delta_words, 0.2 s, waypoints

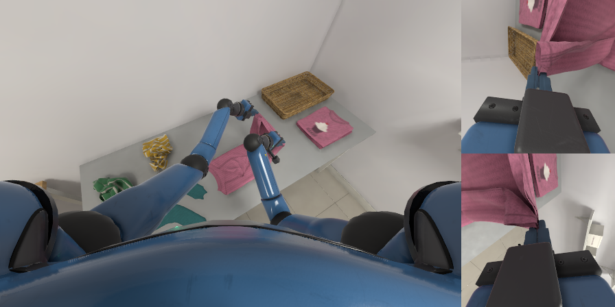R 247 626 426, 72 57 41, 49 -82 28, 6. L 135 626 622, 71 57 41, -49 82 -28, 4. Base. Head 0 60. Camera 1736, 0 87 50, 100 0 0

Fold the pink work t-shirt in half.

R left 15 down 14 near 10 tipnear 1 tipleft 2 open 1 L left 14 down 14 near 11 tipnear 1 tipleft 2 close 4
